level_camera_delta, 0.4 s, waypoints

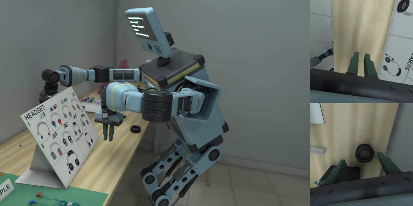R -519 513 1248, -1 100 -1, -99 -1 -15, 80. L -159 492 978, 1 100 0, -97 1 23, 14. Base. Camera 586, 3 30 95, 99 -10 0

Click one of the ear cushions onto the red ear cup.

R489551507500500500500 B500500500
